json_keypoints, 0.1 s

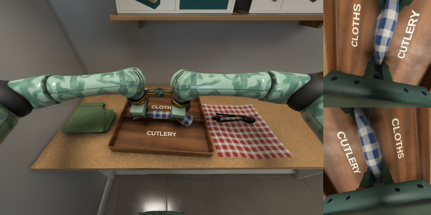R 512 -54 888, 25 8 -96, 96 -10 24, 24. L 522 71 888, 24 -11 -97, -96 10 -25, 14. Base. Head 0 46. Camera 194 0 1266, 70 0 -72, 0 -100 0
{"right": {"points": [481.9, -63.6, 1003.4, 491.2, -51.4, 882.4, 533.4, -56.0, 893.1]}, "left": {"points": [494.0, 84.2, 1003.8, 506.1, 72.9, 883.8, 538.4, 69.6, 892.0]}, "base": [0.0, 0.0, 0.000], "head": [0.001, 0.799]}

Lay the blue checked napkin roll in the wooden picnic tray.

{"right": {"points": [465.3, -63.4, 1002.4, 475.7, -51.5, 881.7, 515.2, -55.9, 891.6]}, "left": {"points": [476.6, 84.6, 1002.9, 489.4, 73.3, 883.1, 519.4, 70.2, 890.6]}, "base": [0.0, 0.1, 0.000]}
